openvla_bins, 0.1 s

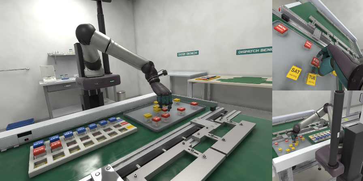R 149 88 710, 7 98 21, 50 14 -85, 25, tips 15 19 124, 15 75 126, 6 43 74, -10 40 66, -22 39 60. Base. Camera 286, -8 -98 -21

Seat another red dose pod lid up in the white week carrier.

128 128 128 128 128 128 68 128 128 128 128 128 128 128 128 128 128 128 128 128 128 128 128 128 128
